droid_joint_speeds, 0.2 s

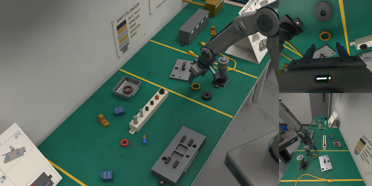R joints -6 29 7 115 -10 17 10, 578 105 70, 32 7 -94, -19 98 0, 72. Torso joints 477. Base. Camera -353 720 1117, 66 -23 -72, -40 -91 -8

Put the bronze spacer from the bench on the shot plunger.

[-0.05, 0.11, -0.05, 0.02, -0.02, -0.13, 0.03, 0.35, 0.000, 0.000, 0.000, 0.00]
